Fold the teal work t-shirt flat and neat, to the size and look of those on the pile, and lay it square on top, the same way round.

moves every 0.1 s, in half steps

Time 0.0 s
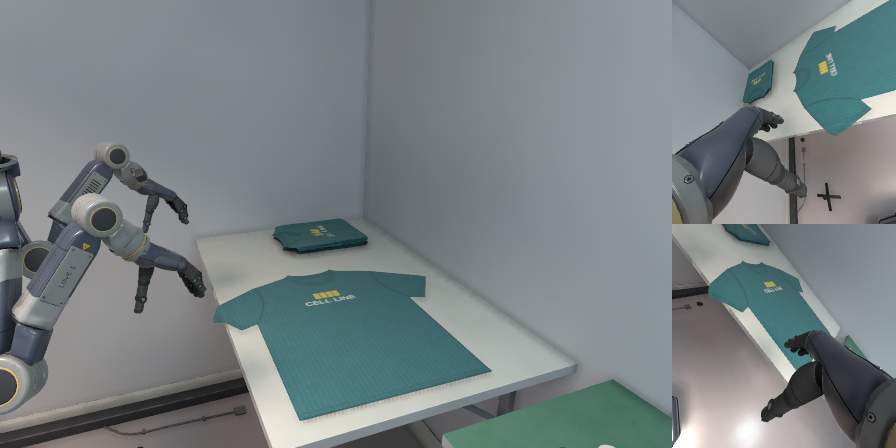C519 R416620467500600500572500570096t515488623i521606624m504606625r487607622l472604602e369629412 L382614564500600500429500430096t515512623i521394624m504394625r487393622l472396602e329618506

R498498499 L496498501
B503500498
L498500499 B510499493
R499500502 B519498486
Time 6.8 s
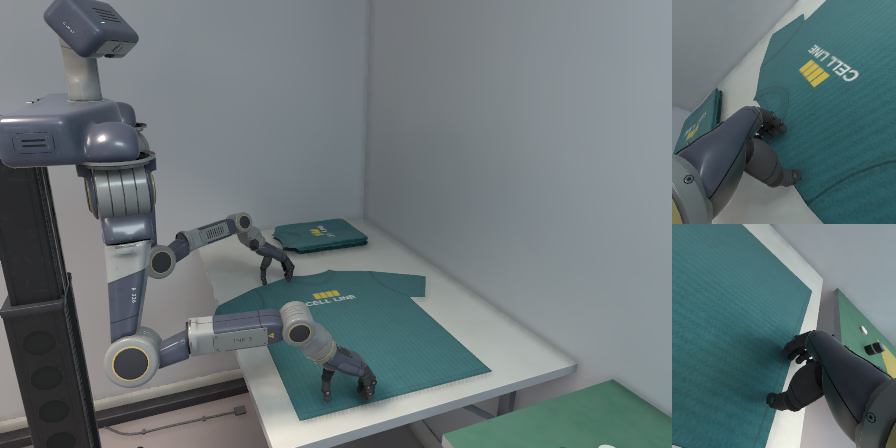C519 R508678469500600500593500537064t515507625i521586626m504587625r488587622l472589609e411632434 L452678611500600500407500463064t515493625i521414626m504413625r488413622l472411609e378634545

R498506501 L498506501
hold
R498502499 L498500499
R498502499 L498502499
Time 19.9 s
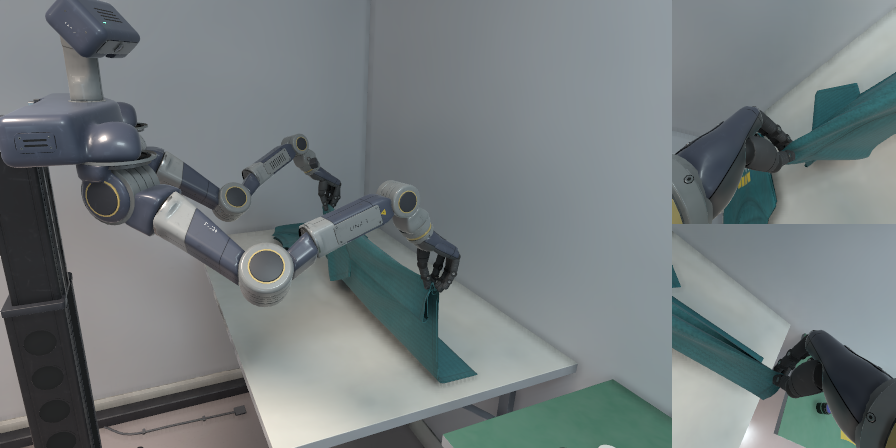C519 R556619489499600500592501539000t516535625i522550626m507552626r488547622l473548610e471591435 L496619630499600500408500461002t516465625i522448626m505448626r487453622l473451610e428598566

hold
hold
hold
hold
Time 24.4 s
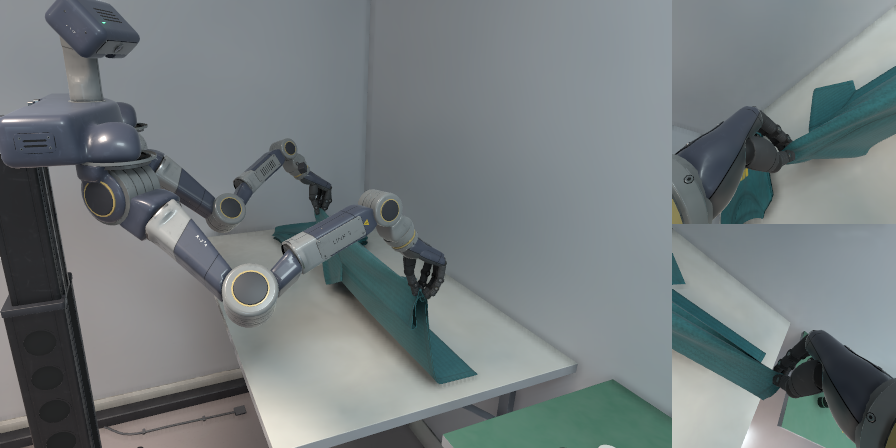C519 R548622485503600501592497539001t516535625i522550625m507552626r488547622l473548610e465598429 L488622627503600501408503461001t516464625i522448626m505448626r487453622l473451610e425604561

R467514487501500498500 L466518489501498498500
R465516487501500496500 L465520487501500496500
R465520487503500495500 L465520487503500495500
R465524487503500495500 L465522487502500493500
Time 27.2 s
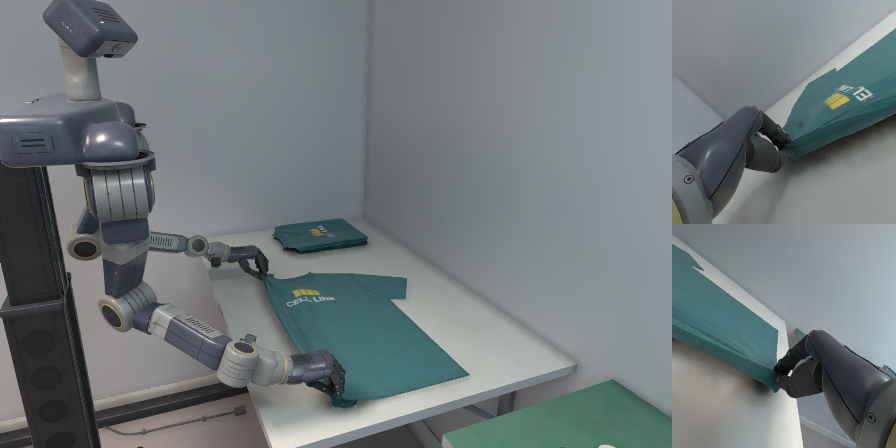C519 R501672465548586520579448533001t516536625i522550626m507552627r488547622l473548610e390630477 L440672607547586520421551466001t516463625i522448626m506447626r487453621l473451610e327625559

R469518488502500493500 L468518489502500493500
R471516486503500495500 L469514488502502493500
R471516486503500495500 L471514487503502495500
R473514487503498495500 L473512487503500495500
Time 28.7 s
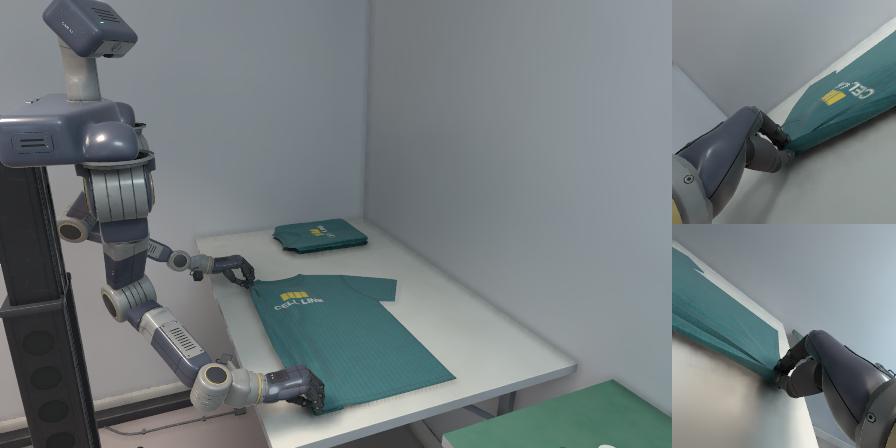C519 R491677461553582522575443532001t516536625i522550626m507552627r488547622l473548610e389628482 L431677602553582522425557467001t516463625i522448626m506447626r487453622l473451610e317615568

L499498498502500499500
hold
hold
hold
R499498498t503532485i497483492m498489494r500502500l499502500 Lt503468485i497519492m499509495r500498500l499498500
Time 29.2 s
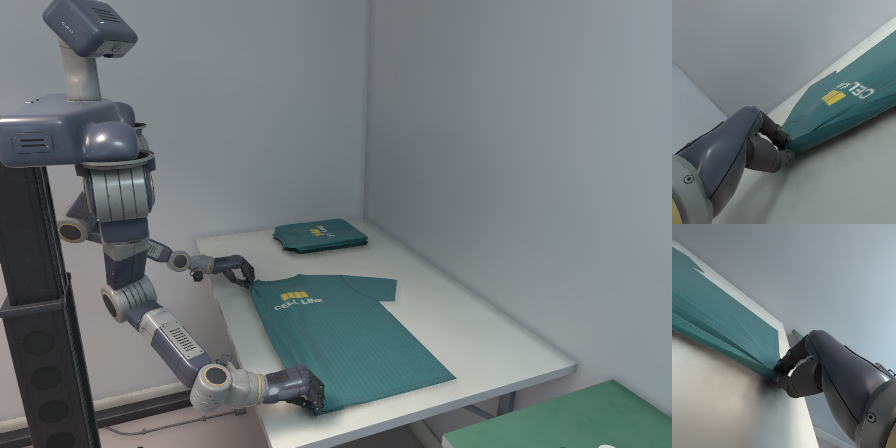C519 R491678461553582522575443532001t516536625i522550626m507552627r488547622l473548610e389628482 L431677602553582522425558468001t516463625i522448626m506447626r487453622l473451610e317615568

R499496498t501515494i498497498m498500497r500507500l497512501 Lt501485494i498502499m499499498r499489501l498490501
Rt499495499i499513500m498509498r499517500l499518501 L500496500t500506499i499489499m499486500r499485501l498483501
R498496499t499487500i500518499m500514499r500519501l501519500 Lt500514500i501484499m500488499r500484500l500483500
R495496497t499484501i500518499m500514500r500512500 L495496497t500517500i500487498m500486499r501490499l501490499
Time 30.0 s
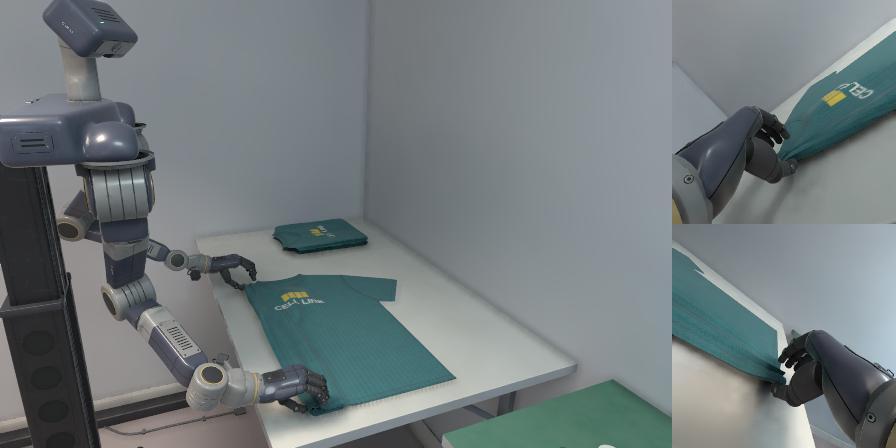C519 R489676460553582522575443532032t515523624i521570625m504570625r487570621l472572609e388627483 L429676602553582523425558468033t515477624i521430625m504430625r488430621l472428609e315614568

R481498478 L470496498
R478496475 L467496501
R478492469 L464492504
R480486466e510502499 L464486506
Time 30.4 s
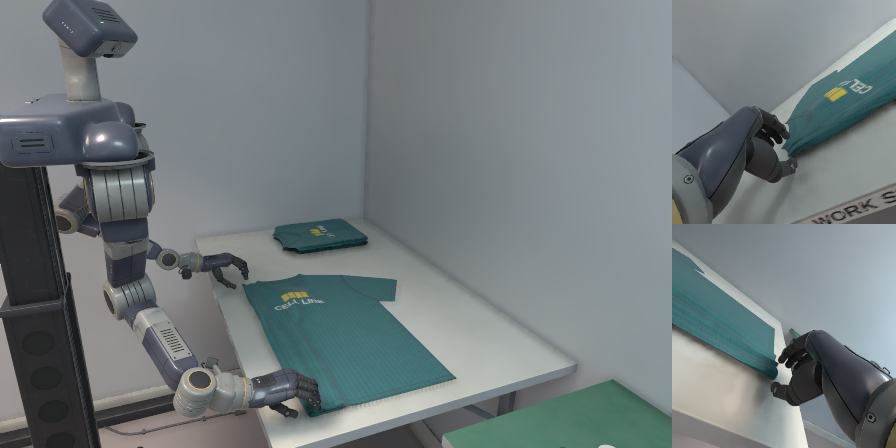C519 R485675454553582522575443532031t515524625i521570625m504570625r487570621l472573609e389627483 L422675603553582523425558468032t515477624i521430625m504430625r487429621l472427609e310608570

R484480467e510502499 L467478508501500502500
R490466474499500504500e504502499 L476466509499500504500
R494458481498500507500 L486458508498500507500
R497472490 L493470504497500505500
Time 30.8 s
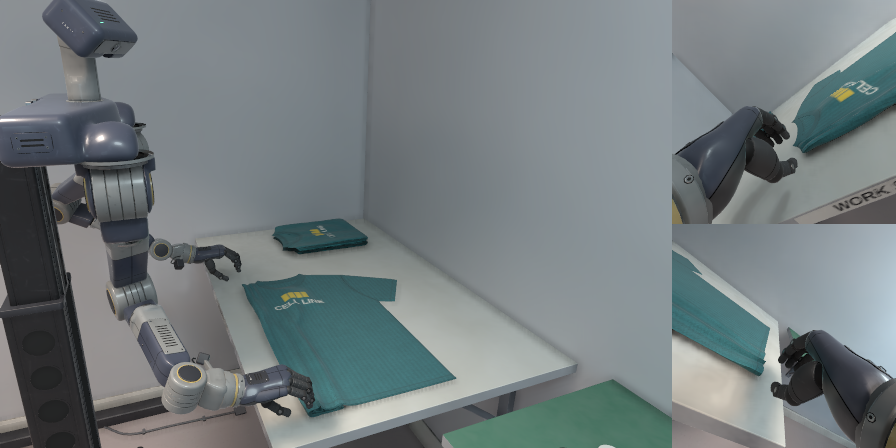C519 R482668449551583521577445532031t515524625i521570625m504570625r487570621l472573609e390627483 L416669605551583522423555468032t515477624i521430625m504430625r487430621l472427609e305602570

hold
hold
hold
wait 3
L501500498
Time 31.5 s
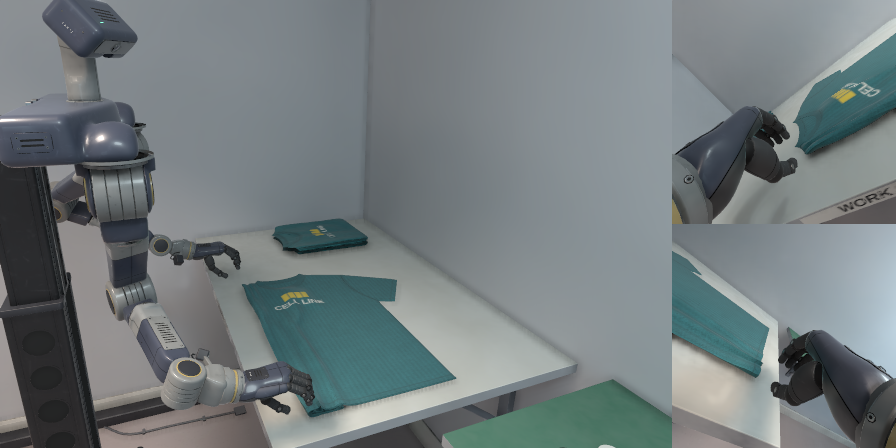C519 R482667449550584521577445533031t515524625i521570625m504570625r487570621l472573609e390627483 L416667605550584521423554467032t515477624i521430625m504430625r487430621l472427609e304601570

hold
hold
hold
R510488505499500504500t500492500i500508500m500508500r500508500l500508500 L508486500499500502500t500509500i500491500m500491500r500491500l500491500
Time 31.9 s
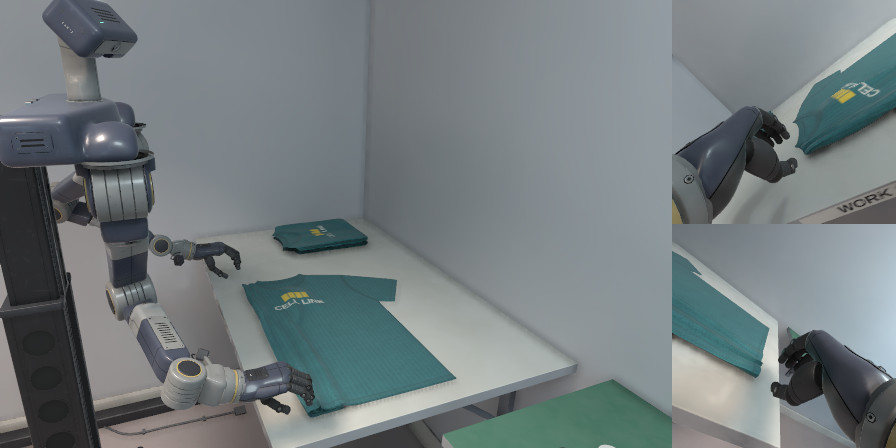C519 R482667449550584521577446532032t515523625i521570625m504570625r487571621l472573609e390627483 L416667605550584521422554467033t515477624i521429625m504429625r487429621l472427609e305601570

R520474511498500507500t500487500i500513500m500513500r500512500l501510500 L521474502498500507500t500513500i500487500m500487500r500487500l500487500
R525466514495500510500r500511500 L530468504496500509500i500490500
R528464517495500512500l501504500 L535464505495500512500l500496500
R531462522495500512500l500504500 L539460505495500512500
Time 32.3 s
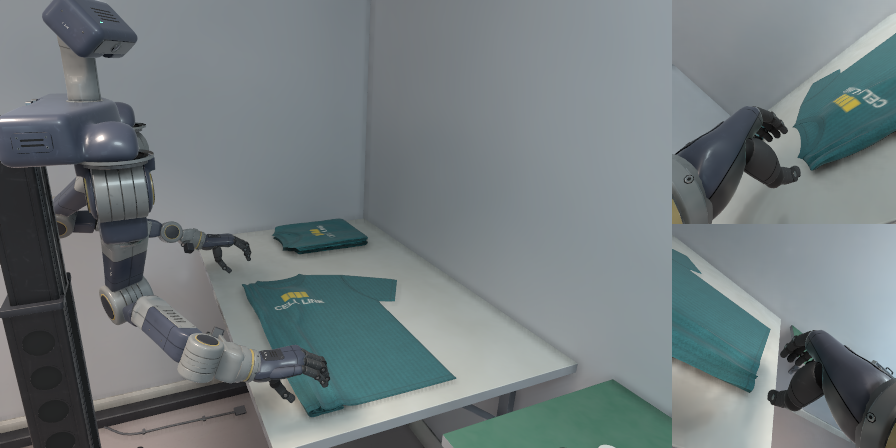C519 R488660453543588519581453534056t515511625i521583625m504583625r487583622l473583609e389628481 L423660606543588518419547465057t515489624i521418625m504417625r487417621l472415609e308609561

R536462523495500512500 L542458507494500514500e566570448
R540464524494500514500 L545462510494500514500e580570467
R543468527494500514500 L549468513494500514500
R548476530494500514500 L553478512494500516500
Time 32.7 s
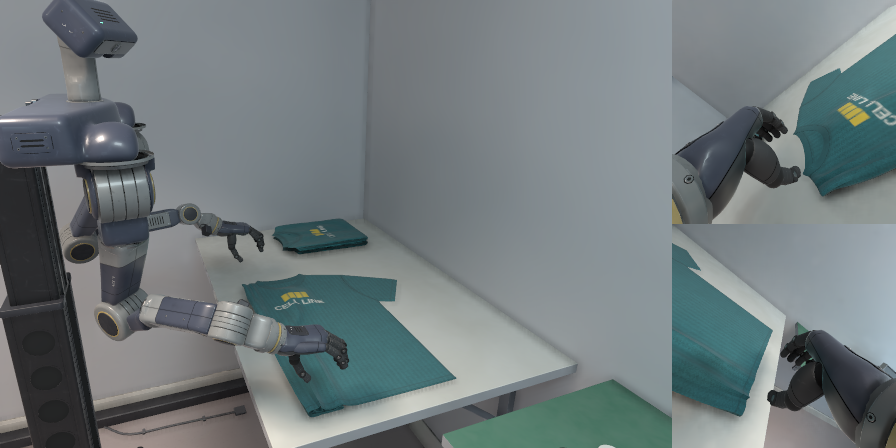C519 R497653458533593514586464537057t515511625i521583625m504583625r487583622l473586609e391632471 L433653608533593514414536463057t515489624i521418625m504417625r487417621l472415609e325624553

R551486531494500514500 L556486513494500516500
R551494531494500514500 L558492514494500514500
R553496531496500514500 L560498514496500514500
R555498532497500511500 L562500511495500512500
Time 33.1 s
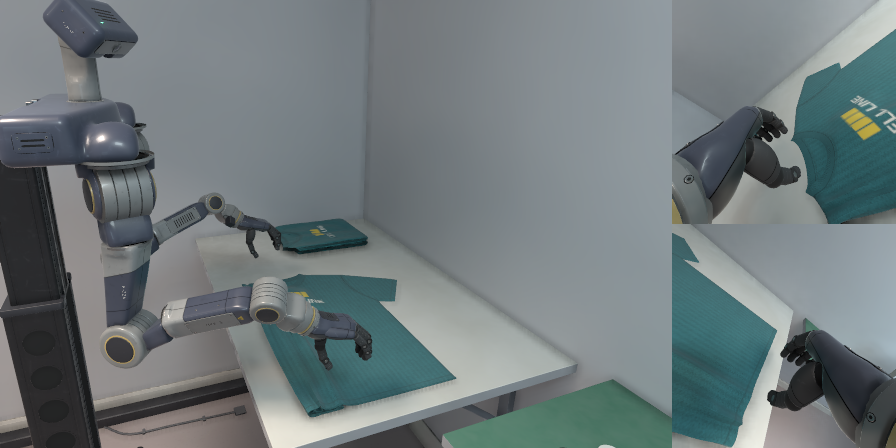C519 R509652466522597509589476538057t515511625i521583625m504583625r487583622l473586609e401635453 L446652612522597510411524462057t515489624i521418625m504417625r487417621l472415609e356635549

R555498532496500509500 L562498513495500512500e665494459
R557498531496500509500e582484424 L563496517495500512500
R557498531495500512500 L565496523495500512500
R557498531495502512500 L564496521497500511500
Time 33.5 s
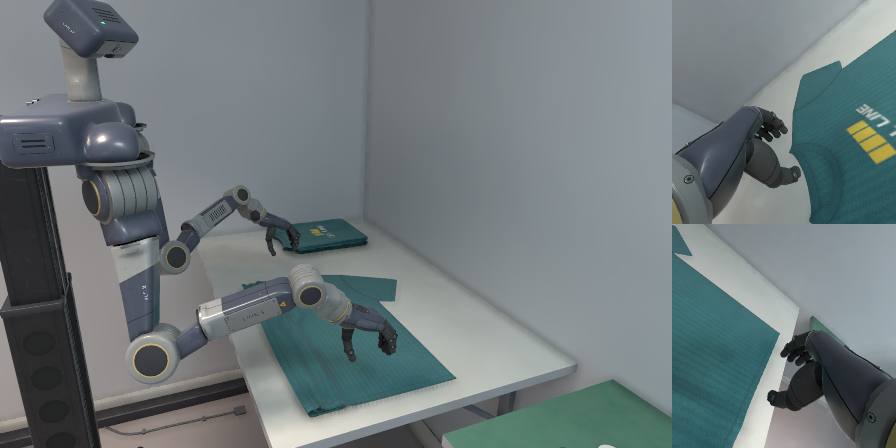C519 R520652471514599506591485539057t515511625i521583625m504583625r487583622l473586609e420632436 L459652615514599505409515461057t515489624i521418625m504417625r487417621l472415609e389631543

R557496531496502509500 L562496522497500511500
R556496530496500509500 L560496520496500509500
R554498528496500509500 L557496519496500507500
R550498527496500507500 L553498518498500507500
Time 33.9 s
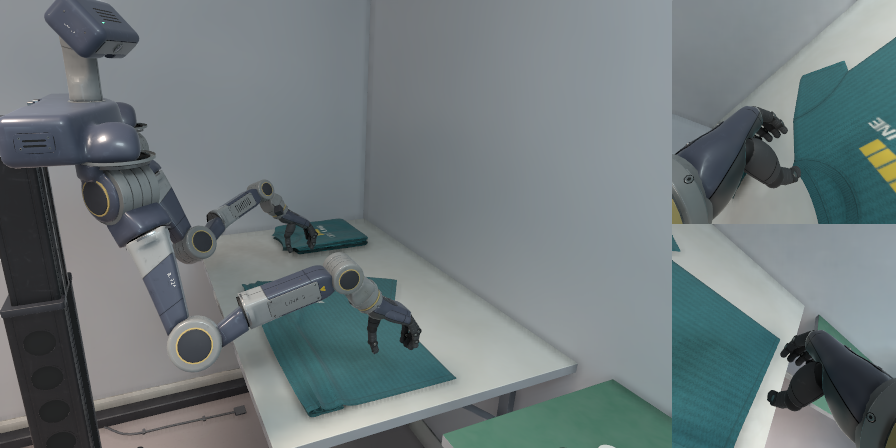C519 R534652479505600502592495539057t515511625i521583625m504583625r487583622l473586609e439624433 L474652620505600502408506461057t515489624i521418625m504417625r487417621l472415609e406623548

R546496524498500507500 L549498517498498509500
R540496522497500505500 L544498514498498507500
R534496517497500505500 L537496514499500504500
R520496511 L521496508
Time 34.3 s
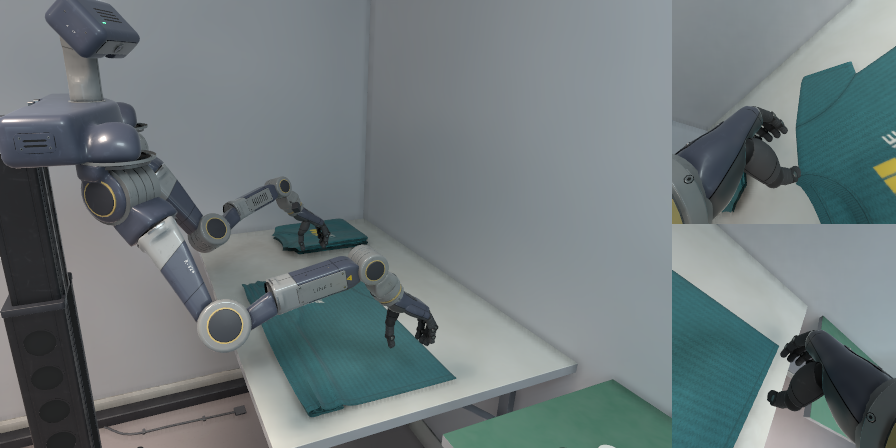C519 R542652483500600500592500539057t515511625i521583625m504583625r487583622l473586609e451616435 L483652623500600500408500461057t515489624i521418625m504417625r487417621l472415609e414616553

L505498503500500500500
hold
hold
hold
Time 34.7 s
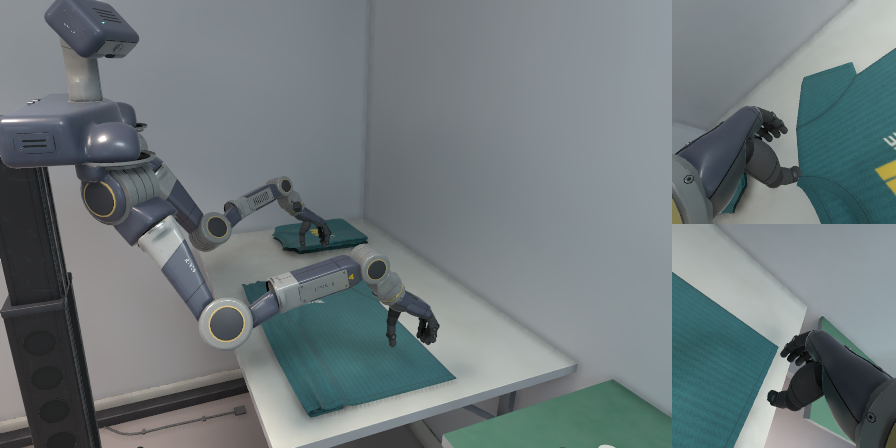C519 R543652483500600500592500539057t515511625i521583625m504583625r487583622l473586609e452616436 L483651623500600500408500461057t515489624i521418625m504417625r487417621l472415609e415616554

hold
R498500501
R496500501 L496500501
hold
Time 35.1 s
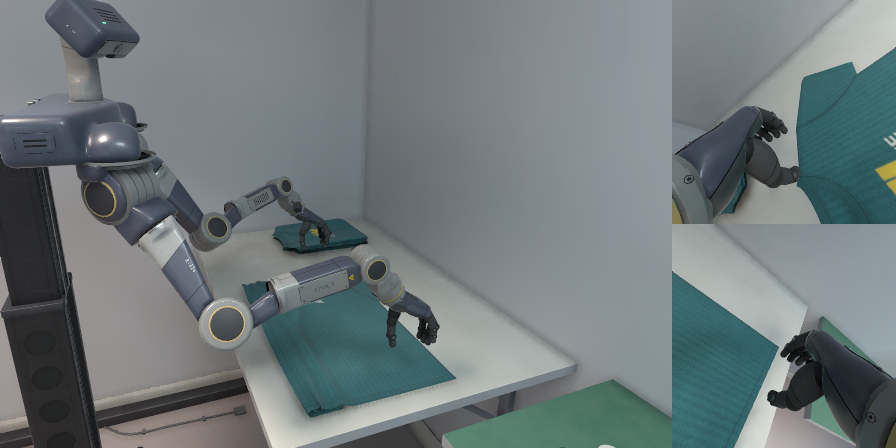C519 R543652484500600500592500539057t515511625i521583625m504583625r487583622l473586609e452616436 L483652623500600500408500461057t515489624i521418625m504417625r487417621l472415609e415616554

hold
R498498501
hold
R498500501 L498504499
R498512501e505508496 L498514499e508508498
R498528499e505526496 L498528501e508524500
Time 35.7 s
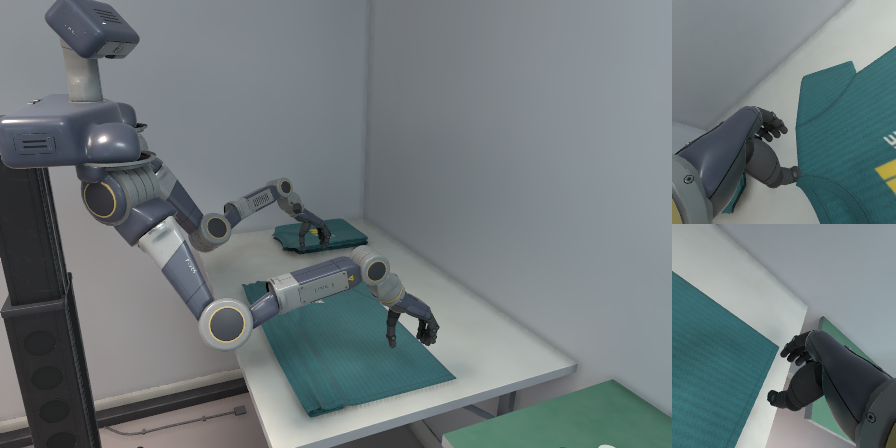C519 R543653484500600500592500539057t515511625i521583625m504583625r487583622l473586609e452617435 L483653623500600500408500461057t515489624i521418625m504417625r487417621l472415609e415617553

R498542499e502538499 L500542500e503538503
R498550501e501542502 L498550501e499542502
R498548501e501542504 L498548501e501542502
R496540501e503540503 L498542499e502540501
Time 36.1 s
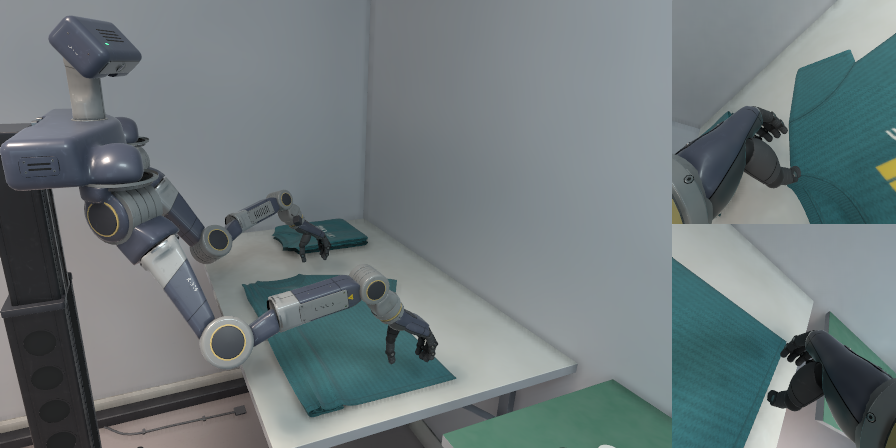C519 R543664484500600500592500539057t515511625i521583625m504583625r487583622l473586609e452626435 L483664624500600500408500461057t515489624i521418625m504417625r487417621l472415609e415626553

R496536501e502538501 L498536499e502538501
R498538499e502538501 L496538499e501538504
R498536499e504536501 L498538501e503538503
R498526501e506536500 L498528501e505534503
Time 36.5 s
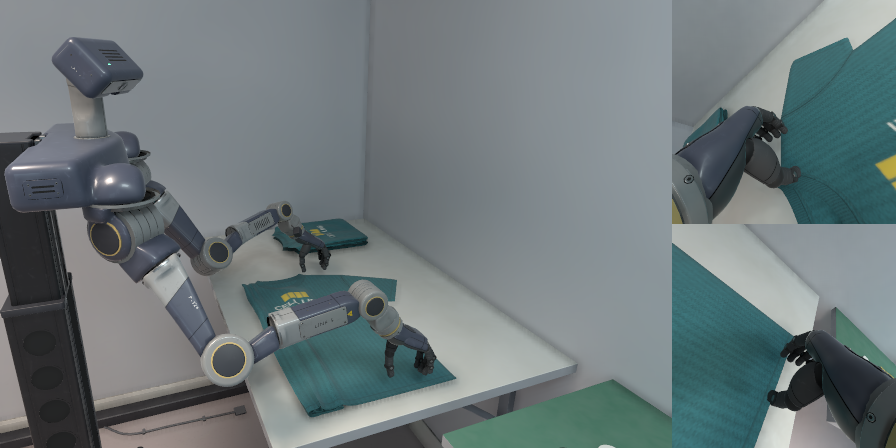C519 R543673483500600500592500539057t515511625i521583625m504583625r487583622l473586609e452635435 L483673623500600500408500461057t515489624i521418625m504417625r487417621l472415609e415635553

R498510501e506522500 Le507520502
R498500501 L498500499
hold
hold
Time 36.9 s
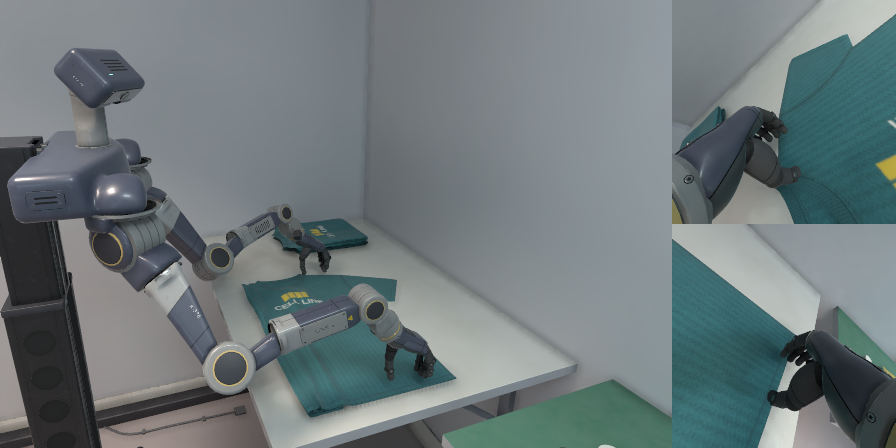C519 R543674484500600500592500539057t515511625i521583625m504583625r487583622l473586609e452638435 L483674623500600500408500461057t515489624i521418625m504417625r487417621l472415609e416638553

hold
R502504501t500497500i500503500m500503500r500503500l500502500 L503504503t500502500i500497500m500498500r500497500l500497500
R506506505 L508506506
R508508506t500498500i500502500m500502500 L512508507t500502500
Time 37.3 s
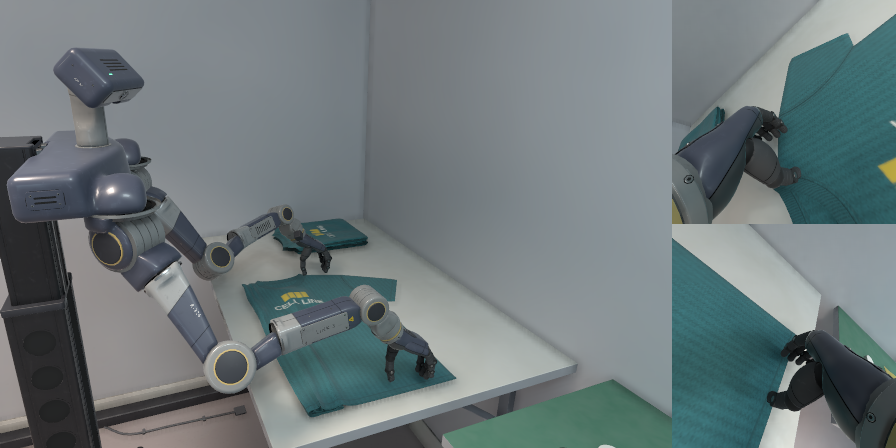C519 R544675484500600500592500539061t515509625i521585625m504585625r487586622l473588609e453638436 L484675624500600500408500461061t515491624i521415625m504415625r487414621l472412609e416637554

R510510507 L513510509
R512510507 L513510509
R510508507 L513510509
R508508506 L510510507498500501500
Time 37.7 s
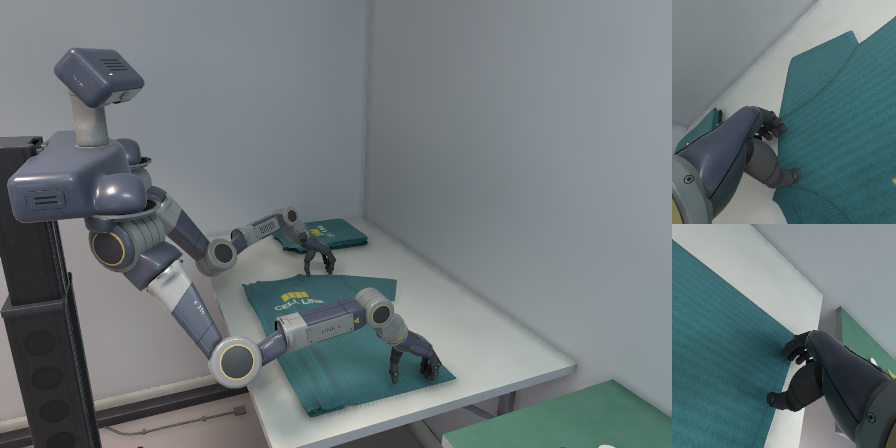C519 R547678486500600500592500539062t515508625i521586625m504586625r487586622l473588609e455636437 L488678626500600500408500461062t515492624i521415625m504415625r487414621l472412609e418635556

R507506504 L508508506
L505502503
L500500500
R498498499
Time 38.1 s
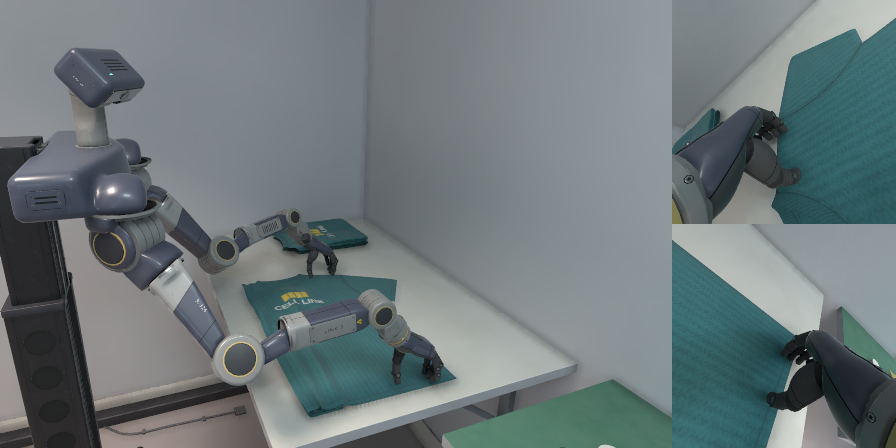C519 R548679486500600500592500539062t515508625i521586625m504586625r487586622l473588609e456636438 L489679627500600499408499461062t515492624i521415625m504415625r487414621l472412609e418634558

hold
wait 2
R498500501
R498502501 L498502501
L498504501
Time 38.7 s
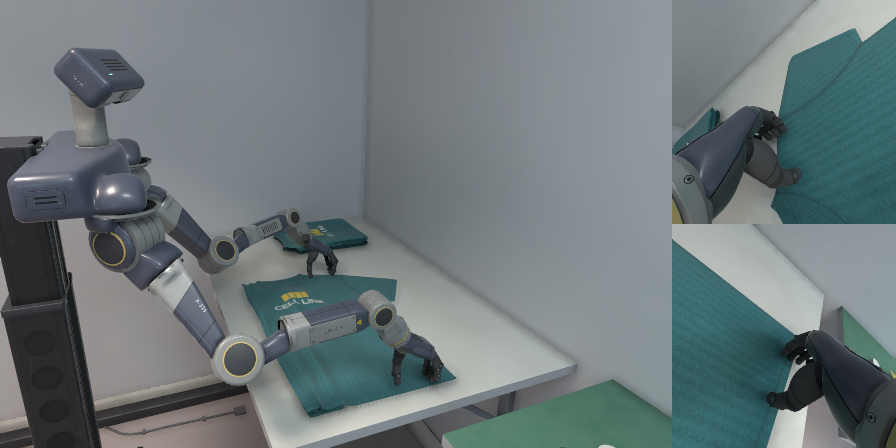C519 R548679486500600500592500539062t515508625i521586625m504586625r487586622l473588609e456636438 L489679627500600499408499461062t515492624i521415625m504415625r487414621l472412609e418634558

R498502501 L498506499
R498502499 L498506499
R498502499 L498504499
L496502501
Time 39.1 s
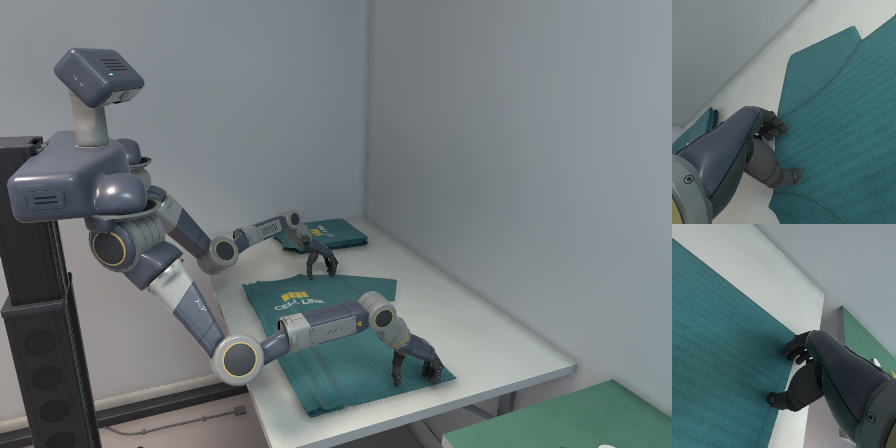C519 R548680486500600500592500539062t515508625i521586625m504586625r487586622l473588609e456636438 L489680626500600499408499461062t515492624i521415625m504415625r487414621l472412609e418635558

R496502501 L498502501
R496502501 L498504499
R498502501
L498504499
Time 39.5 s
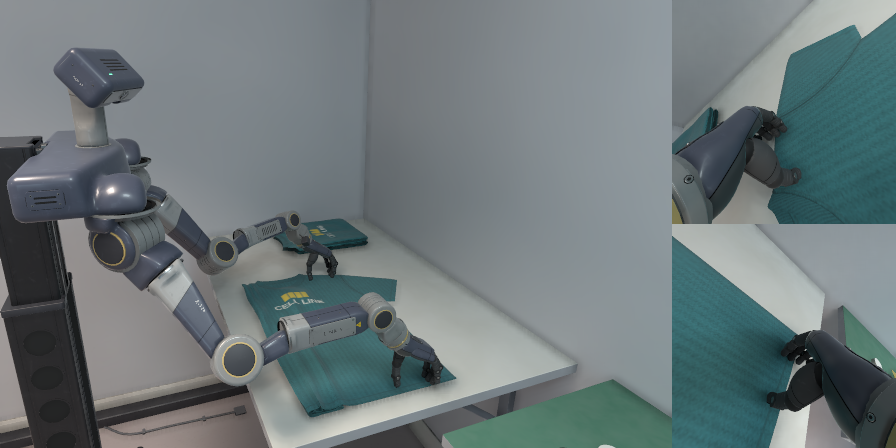C519 R548681486500600500592500539062t515508625i521586625m504586625r487586622l473588609e456636438 L489681626500600500408500461062t515492624i521415625m504415625r487414621l472412609e418635558

R498502501 L498506501
L498506501500500500500
R498504501
Lm500499501
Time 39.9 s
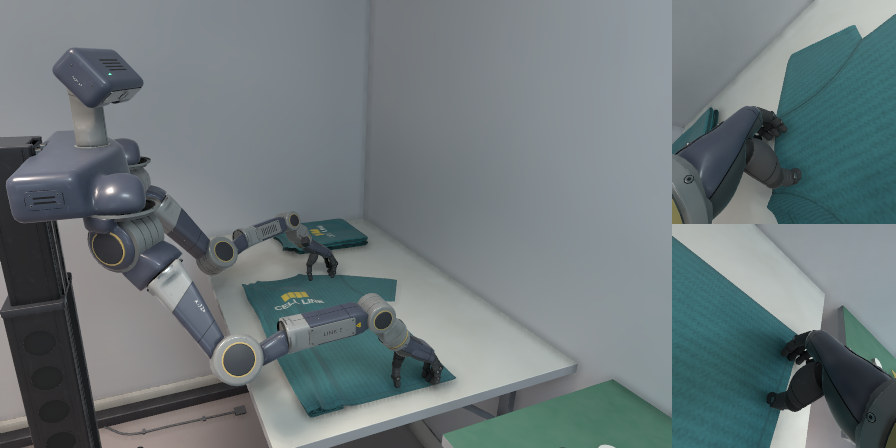C519 R548681486500600500592500539062t515508625i521585625m504585625r487586622l473588609e456636439 L489681627500600500408500461062t515492624i521415625m504415625r487414621l472412609e418635558

hold
Lt500500501
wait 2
R496504499t500505500i500494500m500495500r500495500l500495500 L496506499t500496500i500505500m500505500r500505500l500505500
Lt500497499
R493504498i500495500m500495500r500495500l500496500 L493506498i500505500m500505500r500505500l500504500
